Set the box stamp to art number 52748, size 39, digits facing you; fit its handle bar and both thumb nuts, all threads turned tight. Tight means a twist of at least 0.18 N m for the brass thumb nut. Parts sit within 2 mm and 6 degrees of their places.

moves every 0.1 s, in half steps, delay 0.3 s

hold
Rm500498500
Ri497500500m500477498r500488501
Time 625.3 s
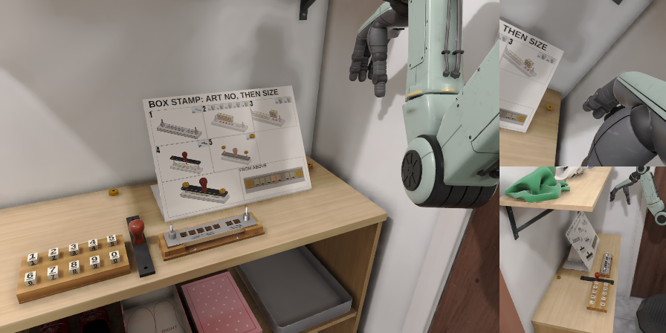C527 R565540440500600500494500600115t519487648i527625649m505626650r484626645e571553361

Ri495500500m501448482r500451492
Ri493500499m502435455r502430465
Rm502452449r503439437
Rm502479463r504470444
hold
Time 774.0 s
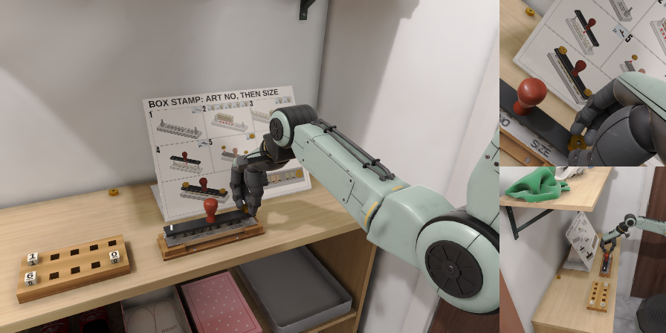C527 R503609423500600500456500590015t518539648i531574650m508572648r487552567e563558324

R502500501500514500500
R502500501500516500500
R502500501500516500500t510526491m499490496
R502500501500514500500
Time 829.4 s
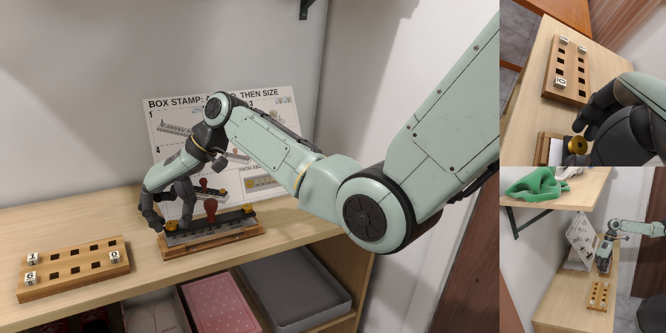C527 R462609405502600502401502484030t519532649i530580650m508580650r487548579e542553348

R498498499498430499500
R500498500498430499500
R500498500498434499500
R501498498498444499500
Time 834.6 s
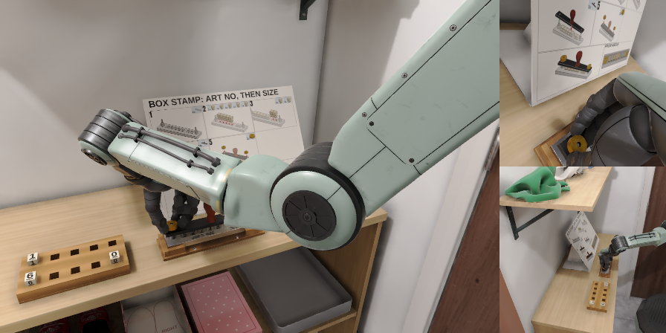C527 R463609405498600499578502562018t518536649i531574650m508573648r486551568e518545341

R502500501496544500500
R502500501497526501500m500499500
hold
hold
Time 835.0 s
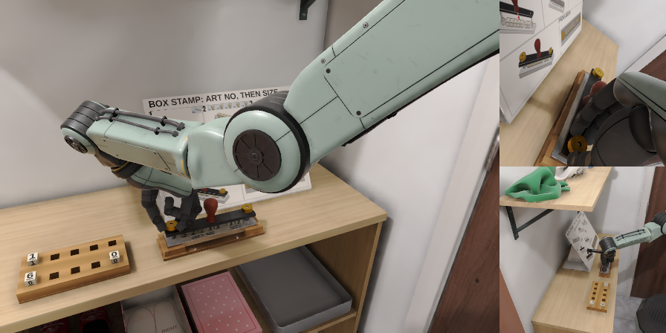C527 R463609405498600501596502528018t518537648i531574650m508573648r487551568e507533349

R503500499497496501500t503506499i500497500
R503500499497492501500t501502500i500499500m500499500
R502502501498486499500t499500500i500500499m500501500
R502500501498480499500t499500500i500501500
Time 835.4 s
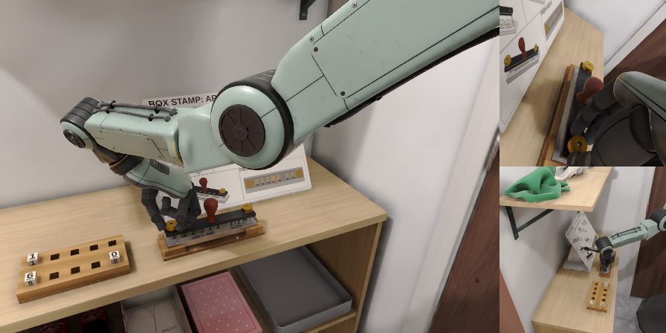C527 R463609405498600500598502521018t518536649i531574650m508574649r487551568e507532350

R503500499500468500500t500500499m500502500
R503500499500454500500t500499499i500502500m500502500
R501500498500442500500t500498500i500503500m500503500
R501500498500434500500t500497500i500503500m500503500
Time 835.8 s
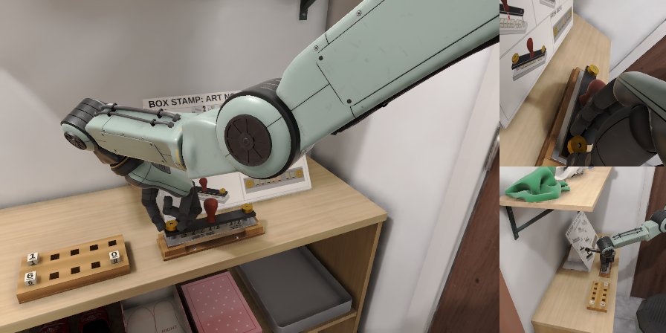C527 R463608405498600499594502533021t518535649i531575650m508574649r487551568e510537347

R503502499500432500500
R500502500501432503500t500499500i500502500m500502500r500498505
R499502502501430503500t501500500i500502500m500502501r500499506
R500500500502430501500t501501500r500499506
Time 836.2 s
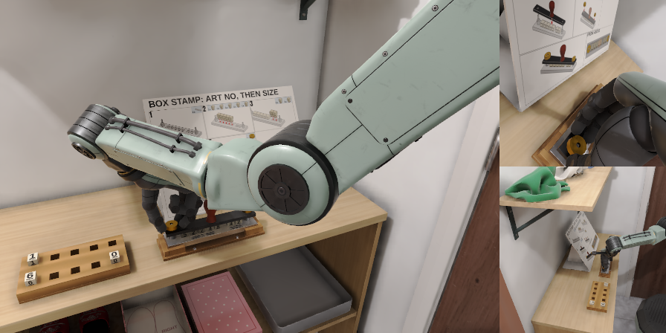C527 R463608405499600498570502571027t518532649i531578650m508578649r487551568e522548338

R500500500502430501500r500499506
R500500500500430500500r500499505
R500500500500432500500r500499505
R499502502501432503500
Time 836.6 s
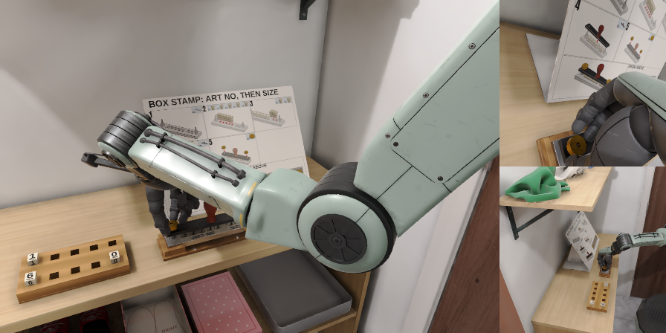C527 R463609405500600498524502597029t519532649i531580650m508580650r487550574e536556332

R499502502501434503500
R500500500499438502500
R500500500499440502500
R499500502499442502500
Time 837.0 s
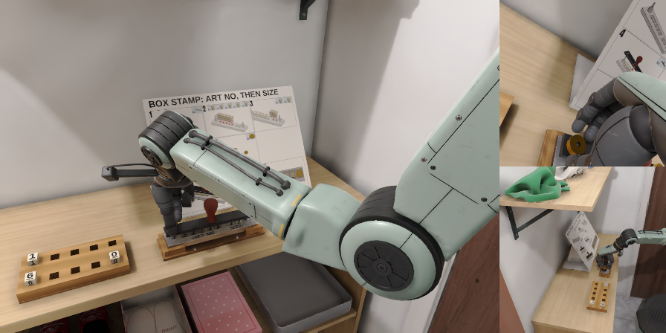C527 R463609405501600498472502596029t519532649i531580650m508580650r487549580e546560329

R500500500499442502500
R498500499499442502500
R498502499499442502500
R499502502499442502500
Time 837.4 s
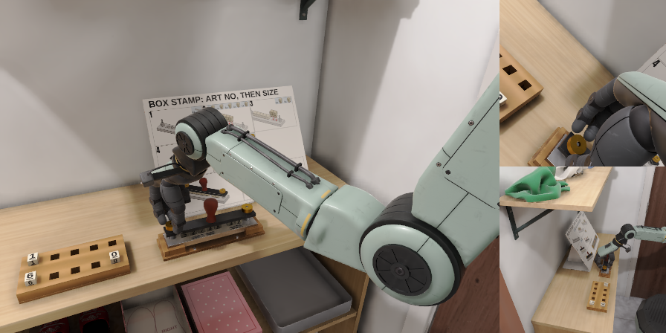C527 R463609405502600499432502574029t519532649i531580650m508580650r487549580e550561330

R499500502497440501500
R499498502497436501500
R500500500497432501500
R500500500497430501500
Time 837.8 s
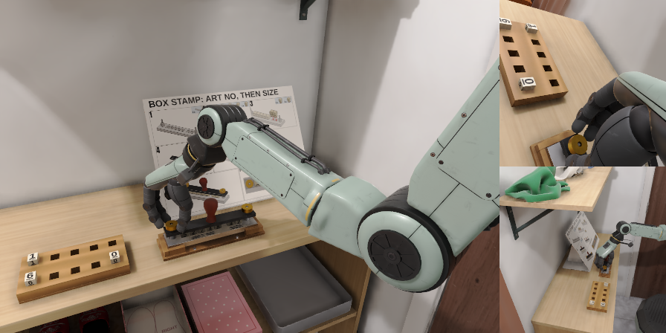C527 R463609405502600500407502537029t519532649i531580650m508580650r487549580e548559336

R498500499498430499500
R498498499498432499500
R500498500498432499500
R500498500498432499500
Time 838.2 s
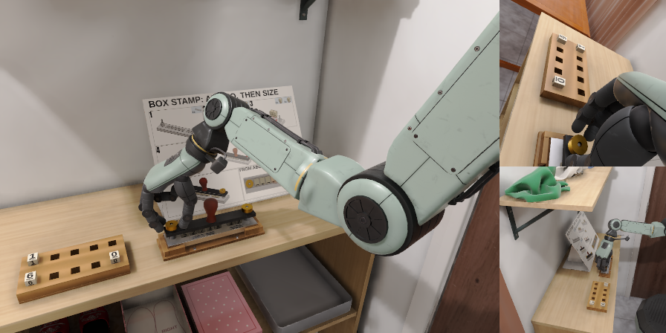C527 R463609405502600501401502485029t519532649i531580650m508580650r487549580e542554348

R500498500498430499500
R498498499498432499500
R498498499498434499500
R501500498498442499500
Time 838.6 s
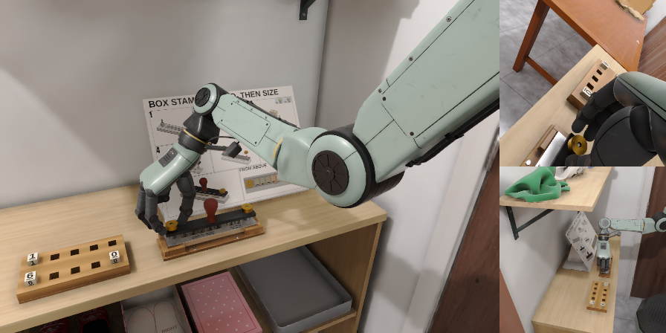C527 R462609405501600502426502432029t519532649i531580650m508580650r487549580e533544360

R500498500500454500500
R500498500500470500500
hold
hold
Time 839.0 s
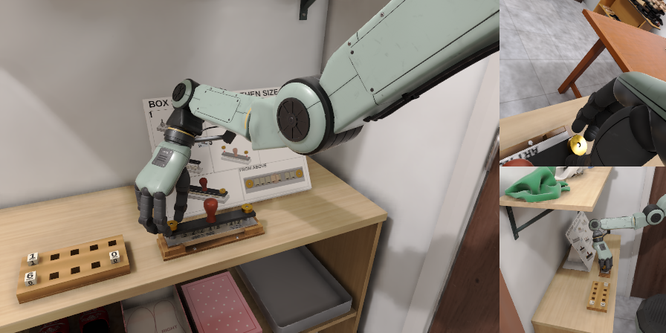C527 R462609405500600502459502409029t519532649i531580650m508580650r487549580e522531370

R500498500501500498500
hold
R500500500i500499500
R500500500500504500500t500504500i500496500m500496500
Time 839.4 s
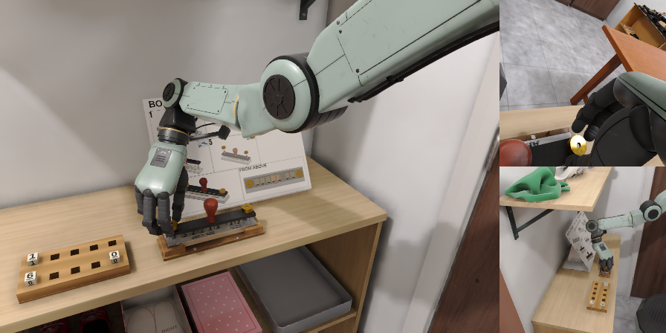C527 R462609405500600502468502405029t519532649i531580650m508580650r487549580e521529371

R502500501500506500500t500505500i500495500m500495500
R502500501500506500500m500495500
Rt501502499i500499499m500499499
R499500497500502500500t501508498i499497499m500498499r500500497
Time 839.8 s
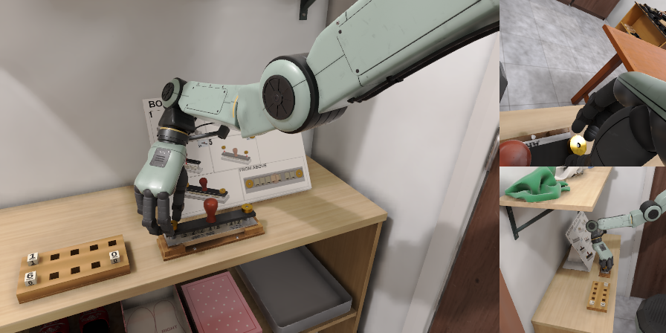C527 R462609405501600502466502406023t519534649i531577650m508577650r487549580e521530370

Rt502513496i499494498m500496497r500500496
R500500500500502500500t502516495i499493498m500494497
R500500500t502517495i499492498r500500497
R500500500500508500500i499491497m500495498r500500497
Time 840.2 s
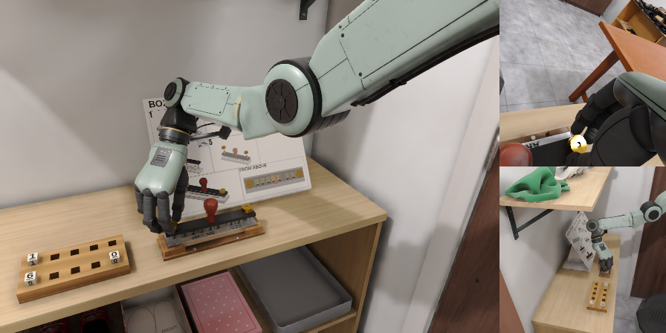C527 R462609405501600502464502407020t519536648i531575650m508575649r487549578e522530370

R501498498500514500500r500500497
R501498498500526500500r500500497
R500500500499542502500m499495499r500501497
R500500500499556502500
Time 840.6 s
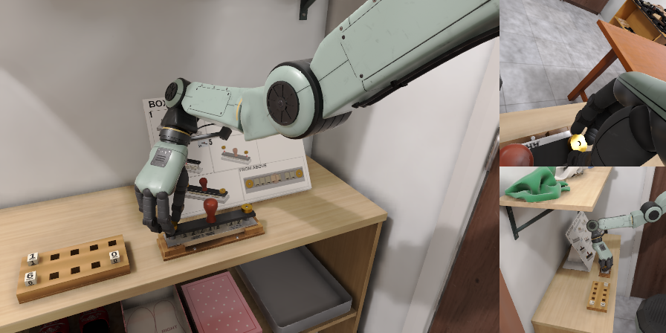C527 R462609405501600502459502409017t518538648i531574649m508573648r487549574e523532369

R500500500500564500500t504514496i498492498r500501497
R500500500502568501500r500501497
R500500500502570501500t504513497i498493498m500497499
R500500500500568500500t503512497r500501498
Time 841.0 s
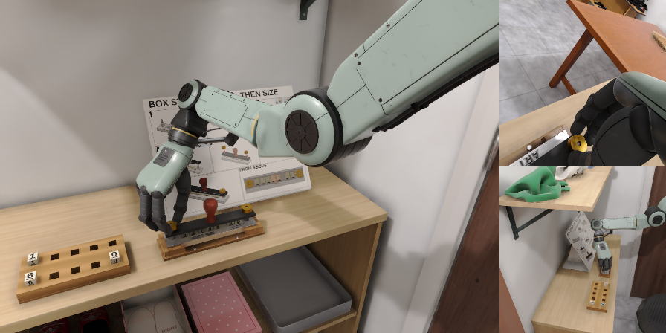C527 R462609405502600501431502428016t518538648i531574649m507573648r487550571e532543361

R500500500500568500500m500498499r500501499
R500500500502568501500t502511497i499493498
R500500500502568501500t502510497m500499499
R500500500502568501500t502509498
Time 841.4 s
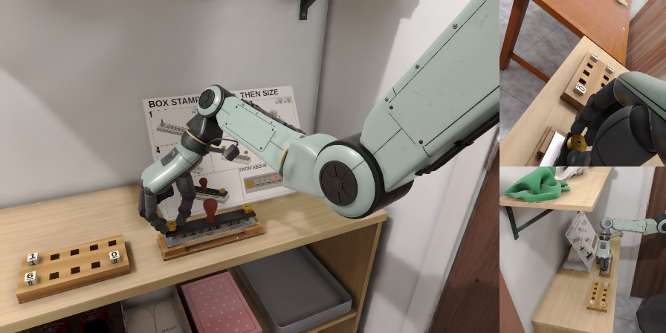C527 R463609405503600500404502473017t519538648i531575650m507572649r487551568e542553348

R500500500502564501500i499494499
R500500500503562499500i499494498
R500502500501560498500
R500502500500560500500
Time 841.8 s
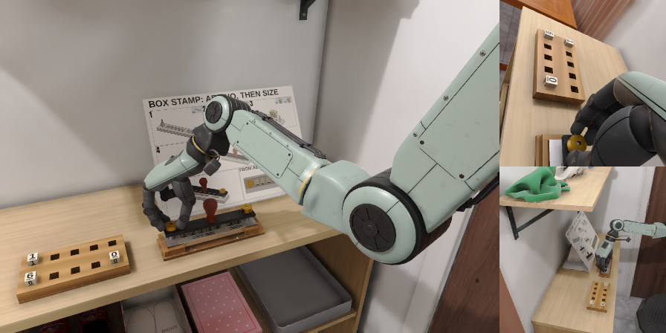C527 R463609405501600499405502530018t519537648i531575650m507573648r487551567e548559337

R499500502501558498500i498493498m500498500
R499500502501558498500t503510497
R500502500501558498500
R502500501501558498500
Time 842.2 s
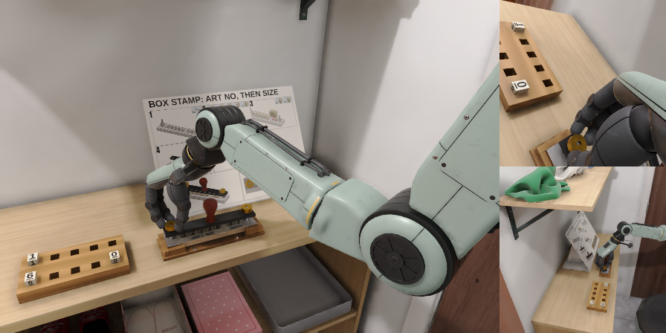C527 R463609405501600498428502569018t519537648i531575650m507573648r487551567e550561331

R502500501501560498500
R500502500501564498500
R500502500501566498500
R500500500501568498500
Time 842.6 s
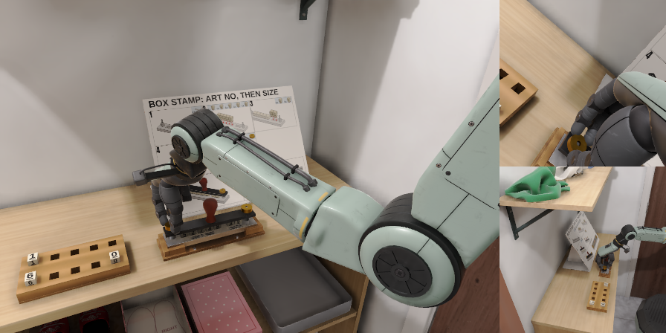C527 R463609405500600497460502592017t519537648i530575650m507572649r487551567e547560329

R502500501499568497500
R502502501498568499500t501511498i499492498
R500502500498568499500
R500500500498568499500
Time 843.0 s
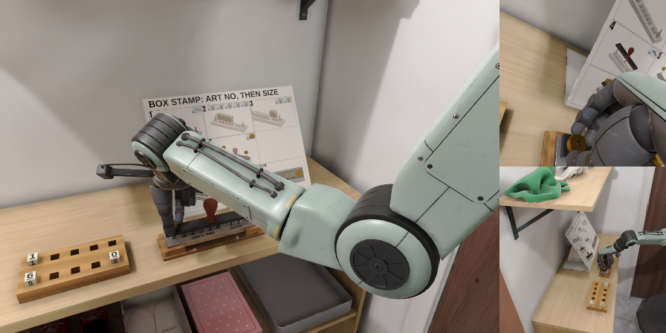C527 R463609405499600498517502599018t519537648i530575650m507572649r487551567e537557331

R500502500498570499500t502510498i499494499
R500502500498570499500t502508498i499495499m501500500
R502502501497568498500t502507498
R502502501497568498500t503505499i499496499m501501501
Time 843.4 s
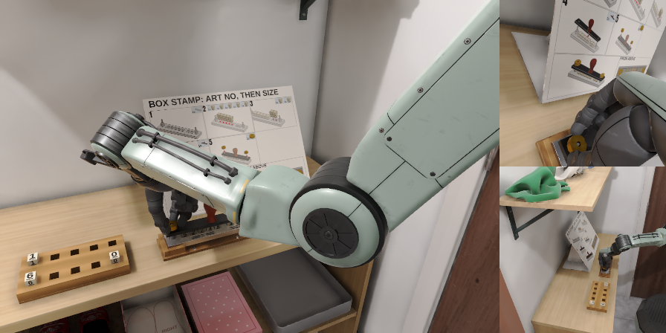C527 R463609405497600499559502581017t518537649i531574650m507572649r487551567e523549337

R500502500497564498500t503505499i499497499r500500501
R500502500498552499500t503504499r500499503
R502502501498536499500i500498499
R503502499497518501500r500499503
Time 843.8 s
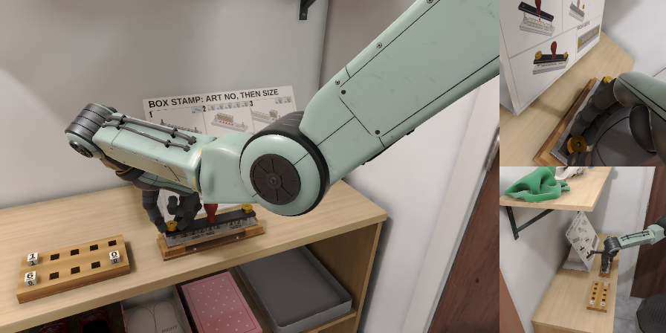C527 R463609405498600500593502536019t518536649i530574650m508574650r487551567e510537347

Rt503506499
Rt503507499i499497499m500499499
Rt503509498i499496499m499498499r500501499
R502500501498498499500t502505499i500498499m500499499r500500499
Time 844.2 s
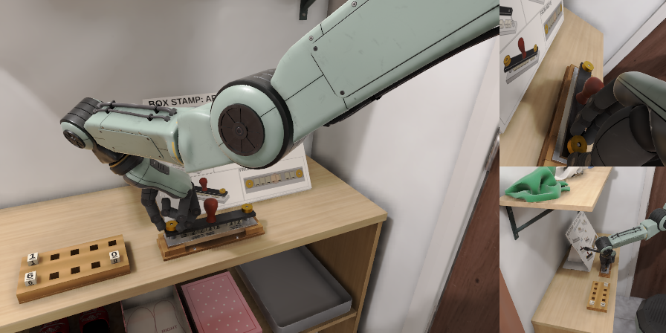C527 R463609405498600501598502519019t518536648i531574650m509574650r487550571e506532350

R502500501498494499500t500501500i500499500m500500501
R502500501500490500500t500499500i500501500m501501501r500499501
R502500501500486500500t500499500m500502501r500500501
R501500498500478500500t500499500i500501500m500502500
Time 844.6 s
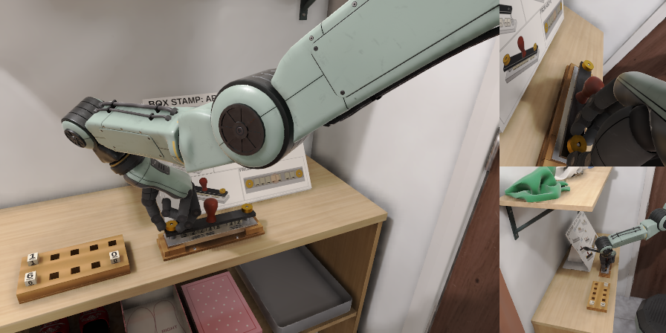C527 R463609405498600500598502521019t518536649i531574650m508573649r487551570e506532350

R500500500500464500500t500499500i500502500m500502500
R500500500500452500500t500497500i500504500m500504500
R500500500502440501500
R503500499502432501500i500503500m500504500r500499502
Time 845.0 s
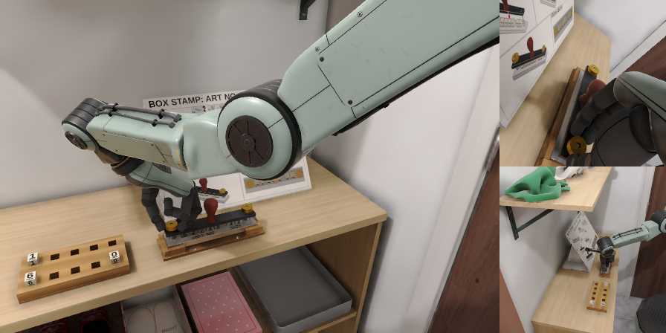C527 R463609405498600499592502539023t518534649i531576650m508575650r487550571e511538346

R503500499502430501500t501500500r500499505
R500500500502430501500t501501500r500499506
R499500502502430501500r500499505
R500500500500430500500r500499504
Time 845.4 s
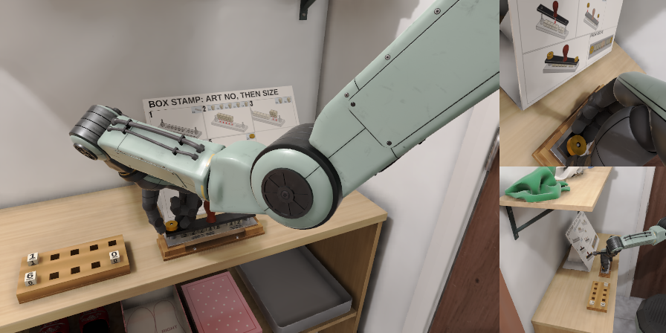C527 R463609405499600498563502578030t518531649i531579650m509580650r487549573e523549338

R500502500502432501500
R499502502501432503500
R500500500501432503500
R500500500501434503500
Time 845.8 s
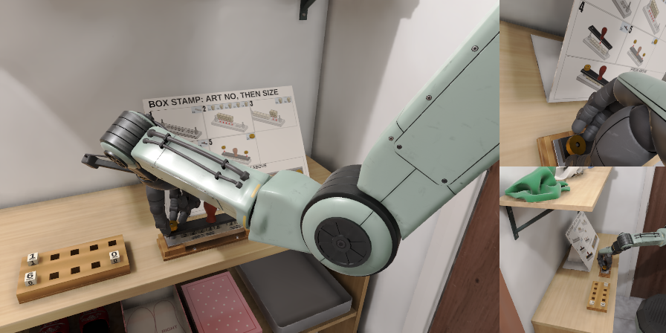C527 R463609405500600498514502599029t519532649i531580650m509580650r487548579e537557331

R499502502499436502500
R499500502499440502500
R499500502501442503500
R499500502501442503500
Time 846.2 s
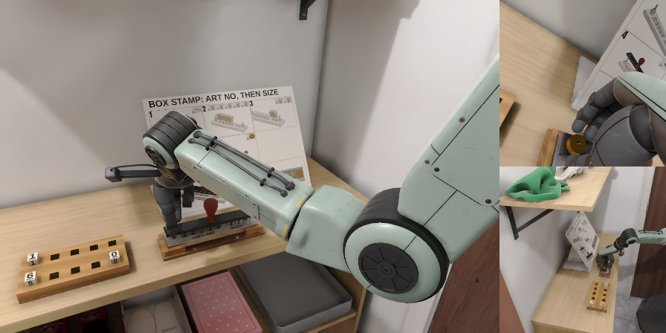C527 R463609405501600498463502593029t519532649i531580650m509580650r487548579e546560329

R500502500499442502500
R498500499499442502500
R497500501499442502500
R499500502498440499500
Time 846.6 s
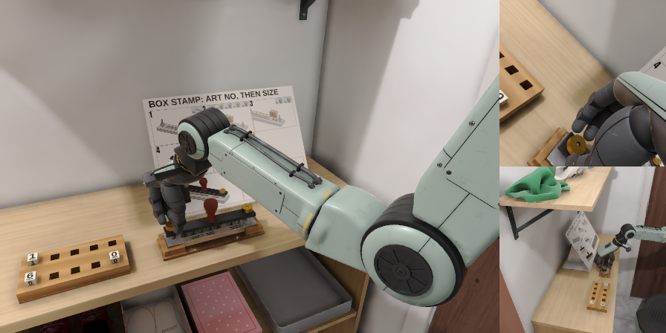C527 R463609405502600499427502568029t519532649i531580650m509580650r487548579e550561330

R500500500498440499500
R500500500497436501500
R500500500497432501500
R499500502498430499500
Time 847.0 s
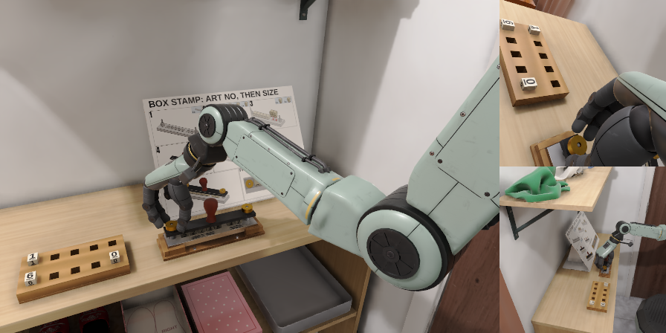C527 R463609405502600500406502534029t519532649i531580650m509580650r487548579e548559337

R497500501498430499500
R498500499497432501500
R500498500497430501500
R500498500498430499500
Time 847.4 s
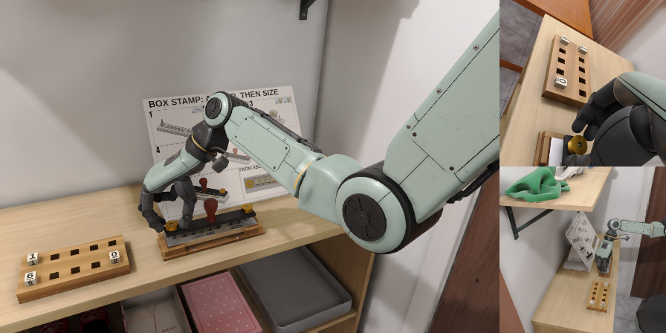C527 R462609405502600501403502476029t519532649i531580650m509580650r487548579e542553349

R500498500498430499500
R499498497498432499500
R498498499501434498500
R500498500501442498500
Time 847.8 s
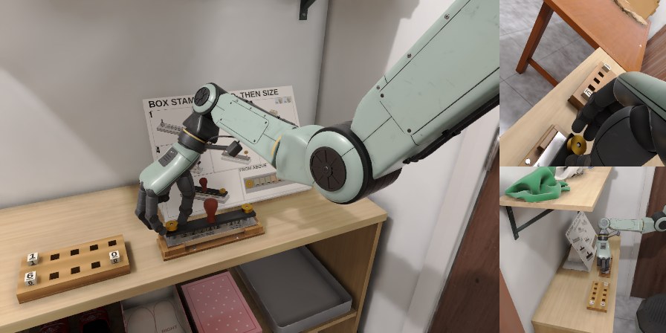C527 R462609405501600502429502430029t519532649i531580650m509580650r487548579e532543361

R500498500498454499500
R501498498498472499500
hold
hold
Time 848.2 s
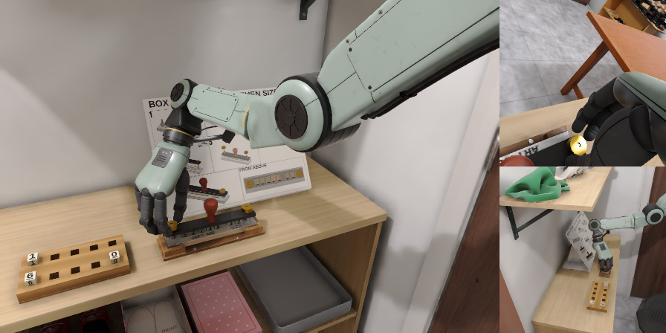C527 R462609405500600502462502408029t519532649i531580650m509580650r487548579e521530371

R500498500500504500500t501501500m500498500
R499500502500508500500t501505500i500497500m500495500
Rt500506500i500496500m500494500
Rt500502500i500496500
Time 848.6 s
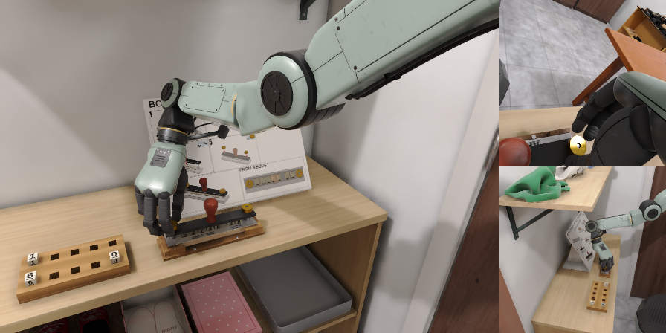C527 R462609405500600502470502405029t519532649i531580650m509580650r487548579e520528371

R500500500500502500500t500502499i500501500m500499499
Rt501507498i499499499m499498498r500500498
R501500498500502500500t501508498r500500496
R501500498500504500500m500498499
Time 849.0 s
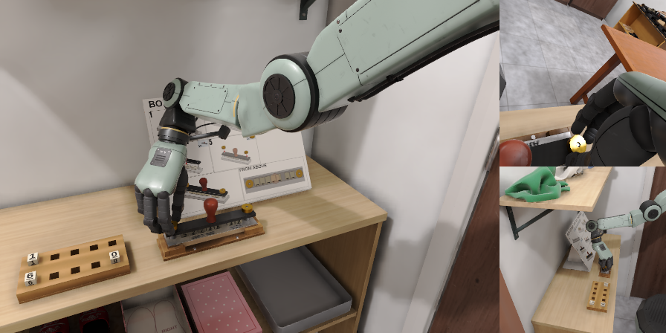C527 R462609405500600502466502406022t519535649i531576650m509574650r487548579e521529371

R500500500500510500500t501509498i500497500m500497500r500500496
R500498500500518500500t501512497i500496499m500496499r500500497
R501498498500532500500t501513497i500494499m500495499r500500497
R499500497500548500500m500495498r500501497
